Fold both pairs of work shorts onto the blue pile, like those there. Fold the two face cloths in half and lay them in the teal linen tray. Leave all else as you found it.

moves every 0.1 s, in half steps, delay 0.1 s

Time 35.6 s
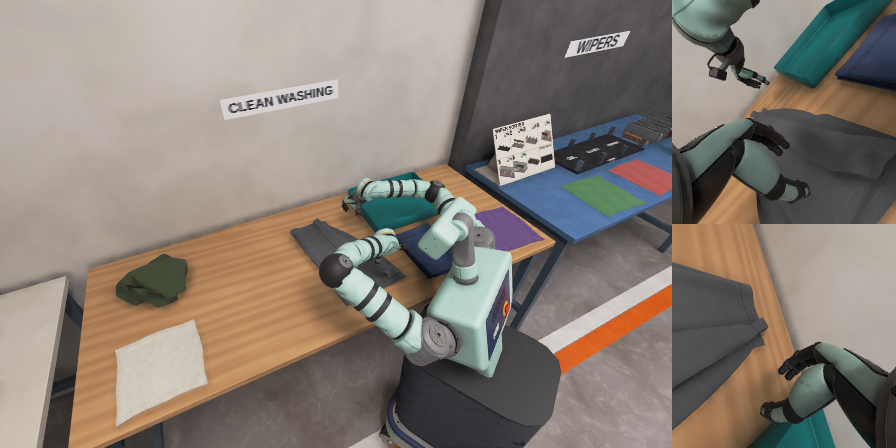C541 R512735541515597517424501564043t513513605i518567605m504569605e597702531 L533737473500600500540500408048t513491605i518431605m503430605e499665396

R431530469501528502500t500504500m500499500 L540524495500474500500t500499500i500501500m500501500
R431530469501528502500t501512498i500493499m500497499 L540524498500474500500t500492500i500505500m500504500
R432530471500528503500t500501500i500499500m500499500 L539524497500474500500t499503501i500498501m500502501
R436528472500526503500t500511498i500492499m500495499 L537522495502476499500i500499500
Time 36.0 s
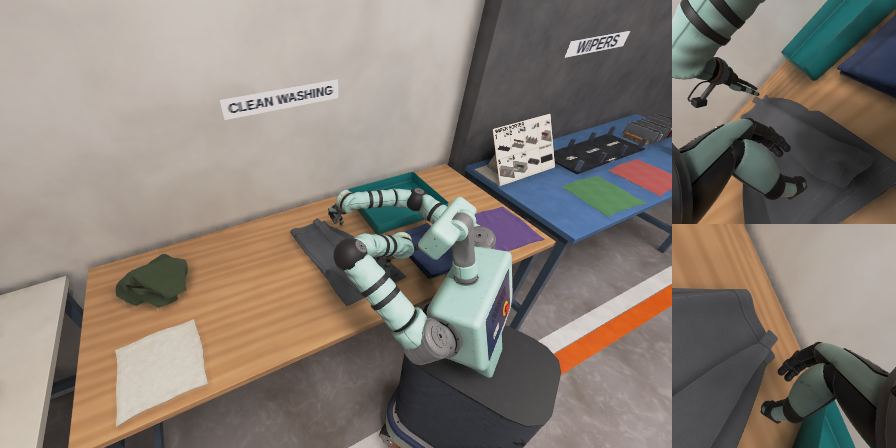C541 R496743534518598513439500580036t513517604i518564605m504566605e577705520 L541744473499600500558500418038t513485604i518436605m503433605e509662407

R462516482500516503500t499496501i500501501m500498501 L523512497502486499500
L509502498500496500500
R502498496
R503498497i500501500
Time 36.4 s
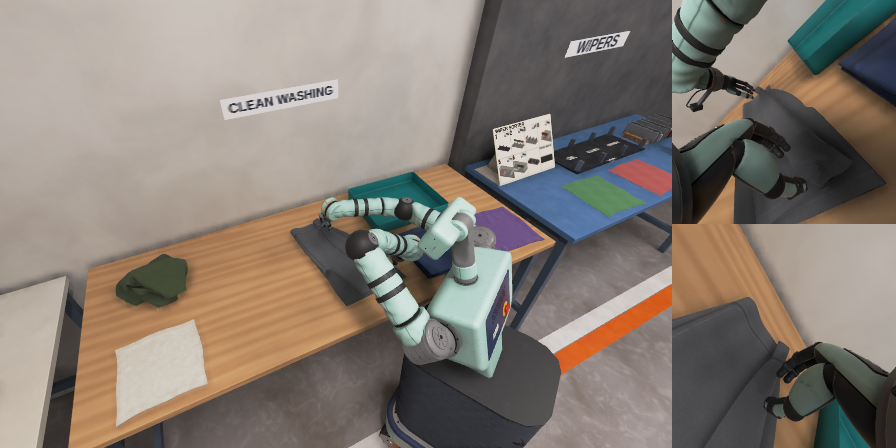C541 R487747531518598510450500587033t512517605i518563606m504563605e567707511 L546747472500600500567500425039t512487605i518435605m503435606e516661413

R503500500 L502500499
R504518499 L500516497
R506536498 L502534496
R506544501 L503540495
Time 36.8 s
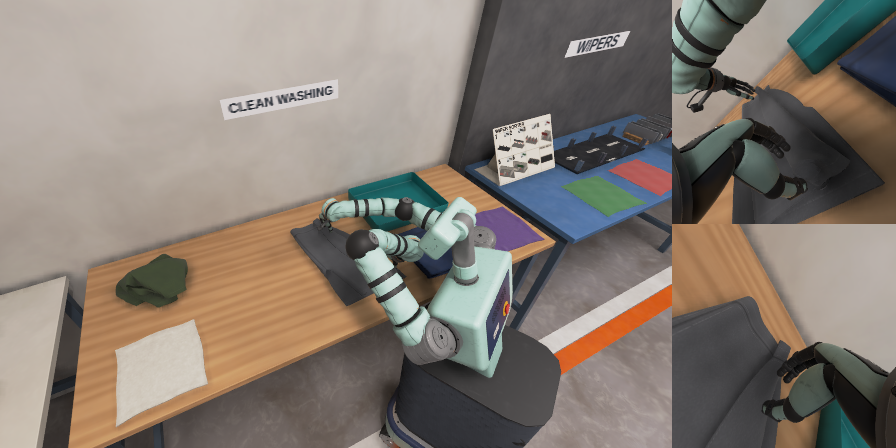C541 R488749531518598510450500587035t512516605i518563605m504563606e567708511 L547749472500600500567500425039t512487605i518435605m503435606e516663414

R506542501 L503538495
R504528499 L502526496
R503514497 L500514497
R502506496 L500508497
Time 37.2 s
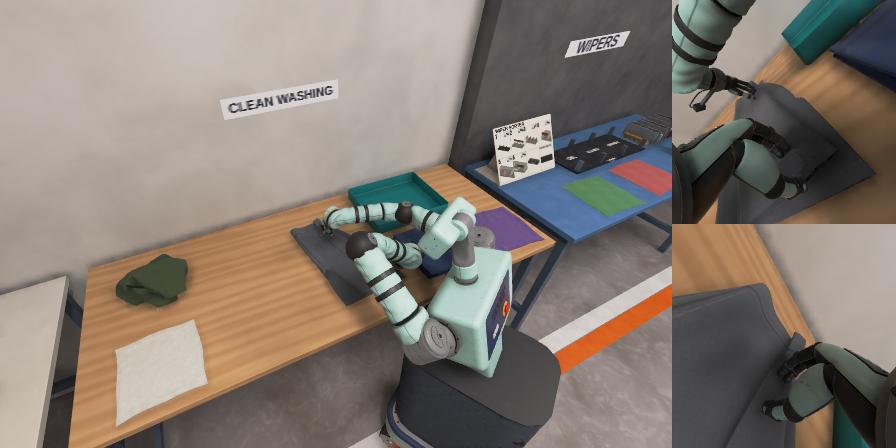C541 R488758531518598510450500587035t512516605i518563605m504563606e568713511 L547757472500600500566500425039t512487605i518435605m503435606e516667418

R503506497 L502508499
R503504497 L502504499
hold
Rt501501500i500499500m500499500 Lt500498500i500502501m500502500
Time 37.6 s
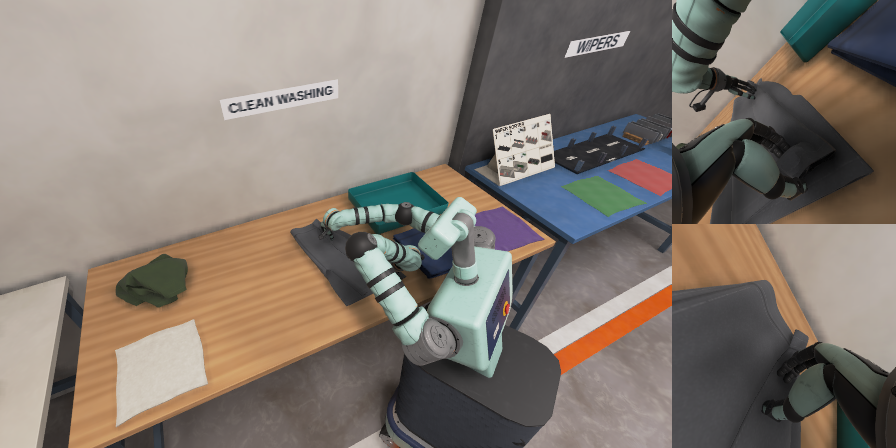C541 R488760531518598510450500587035t512516605i518563605m504563606e568714511 L547759472500600500567500425039t512487605i518435605m503435606e516669419

Rt501506499i500496499m500498499 Lt501492499i500504500m500503499
Rt501511498i500493499m500496499 Lt501485498i500508499m500505499
Rt501514497i500491498m500495498 Lt501484497i500510498m500506499
Rt501513497i500491498m500495499 Lt501490497m500505499
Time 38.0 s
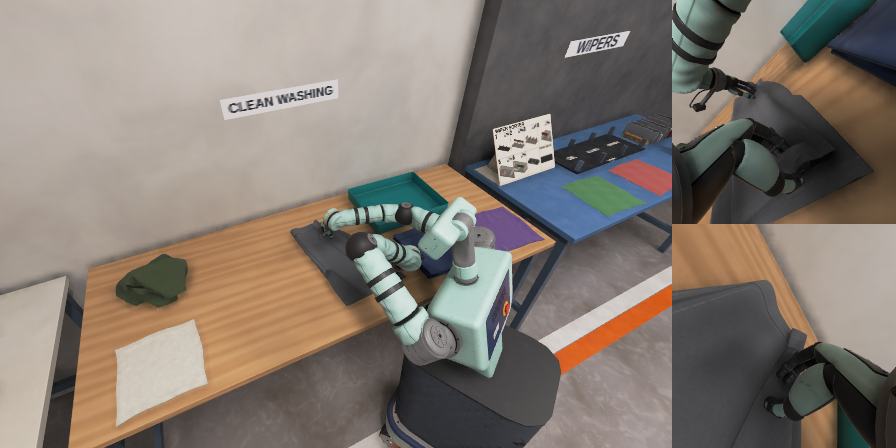C541 R488760531518598510450500587025t513522604i518559605m504561605e568714511 L547759472500600500567500425025t513477604i518440605m503439605e516669419

Rt501513496i500491498m500494499 Lt500497499m500504499
Rt501511496i500492498m500495499 Li500501500m500503500
Rt500506498i500495499m500496499 Lt499503502i500499501m500501501
Rt500503500i500496500m500497500 Lt499507502i500498501
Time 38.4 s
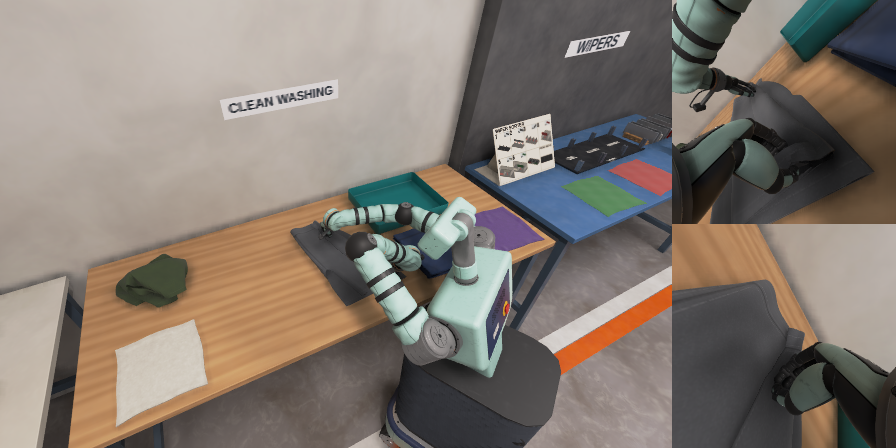C541 R488760531518598510450500587001t514537599i518548602m504554603e568714511 L547759472500600500567500425015t513471602i518445604m503443604e516669419

Rt500501501i500498500 Lt500501501i500500501
Rt500503500i500496499m500497500 Lt501492498i500506499m500504499
Rm500497500 Lt502482494i500512497m500507498
Rt500504499i499496499m500497500 Lt503476490i499516494m500509497
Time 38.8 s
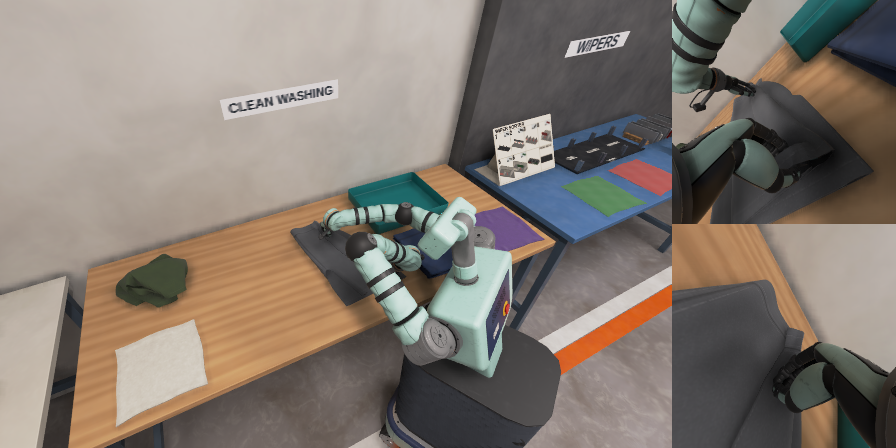C541 R488760531518598510450500587000t514538600i518547603m504551603e568714511 L547759472500600500566500425012t513470603i518447605m503445605e516669419

Rt501505499i499495499m500497500 Lt503476488i499517493m500510497
Rt501507497i499493498m500496499 Lt503476486i499518491m501509496
Rt502513494i500489496m500495498 Lt504475485i499521490m501509496
Rt502516492i500486494m500494498 Lt504474484m501510496
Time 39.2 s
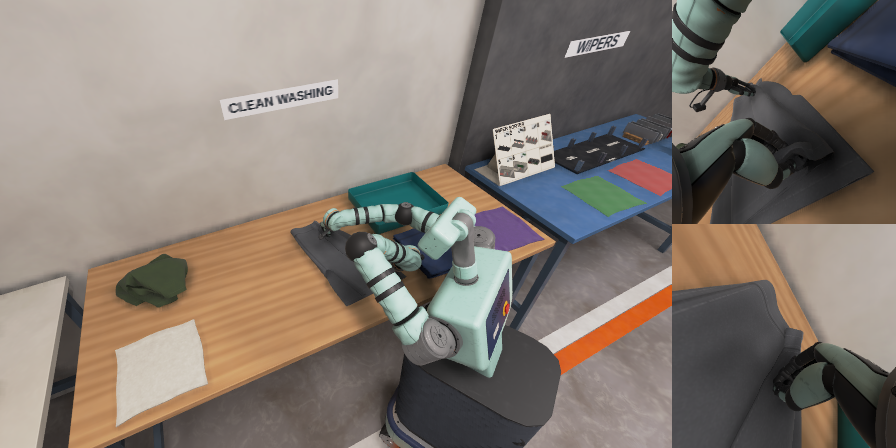C541 R488760531518598510450500587000t513540600i517546603m504547603e568714511 L547759472500600500566500425000t514463601i518450604m504450603e516669419

Rt503518490i499484493m500494498 Lt504473483i498523489m500511496
Rt500489505i499503502m500504503 Lt503472482
Rt501498502i497500500m500501501 Lt503473483m500511495
Rt500491505i498503502m500502502 Lt503472483i498524488m500511495
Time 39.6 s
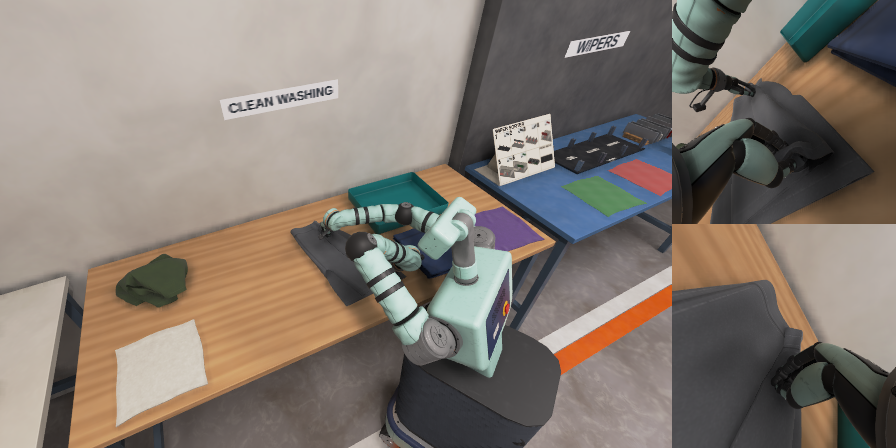C541 R488760531518598510450500587000t512541601i519545604m503546604e568714511 L547759472500600500566500425000t514463601i518450605m504451604e516669419

Rt501497503i499498501m500497501 Lt504471481i498525487m501512494
Rt501498503 Lt504470481i498526487m501512494
Rt501503501i500495500m500496500 Lt504470480
Rt501505500i500495499m500495500
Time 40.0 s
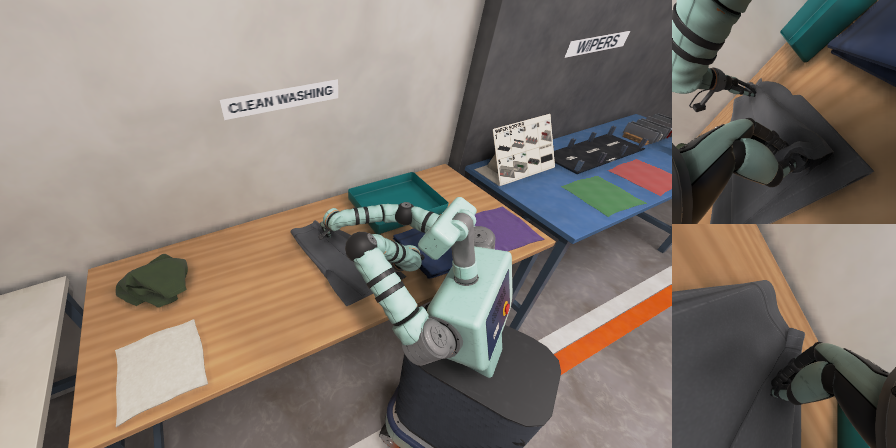C541 R488760531518598510450500587000t512536605i518545606m503544605e568714511 L547759472500600500566500425000t515463602i518450605m505451604e516669419

Ri500494498m500495500 Li498526486m499513494
Ri500494498m500494500
Rt503521492i499488495m501495496
Rt505535482i497479489m501490493 Lt504469479
